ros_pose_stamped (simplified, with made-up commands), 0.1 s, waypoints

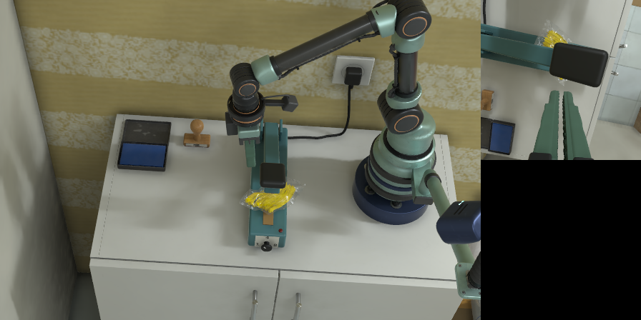R 327 92 1013, -10 -3 -99, -12 99 -2, 5. Camera 355 1070 2274, 0 -61 -79, -100 -5 4
pose: {position: {x: 0.3267, y: 0.0921, z: 1.0135}, orientation: {x: 0.058, y: -0.997, z: 0.011, w: 0.050}}
gripper: {position: 0.0047}

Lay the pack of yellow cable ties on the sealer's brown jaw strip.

pose: {position: {x: 0.2921, y: 0.0956, z: 1.0294}, orientation: {x: 0.137, y: -0.988, z: -0.012, w: -0.072}}
gripper: {position: 0.0000}
